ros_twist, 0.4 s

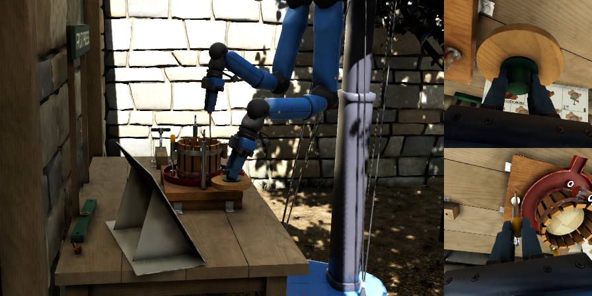R 459 -42 306, 15 8 -99, -43 90 0, 16. L 417 408 162, 38 10 -92, -26 97 0, 33. Base. Camera 626 2206 642, -10 -97 -21, -100 9 2

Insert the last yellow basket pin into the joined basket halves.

right_twist: {linear: {x: -0.092, y: 0.237, z: 0.078}, angular: {x: 0.03, y: -0.04, z: 0.45}}
right_gripper: {position: 0.000}
left_twist: {linear: {x: 0.000, y: 0.000, z: 0.000}, angular: {x: 0.00, y: 0.00, z: 0.00}}
left_gripper: {position: 0.000}
cmd_vel: {linear: {x: 0.000, y: 0.000}, angular: {z: 0.000}}
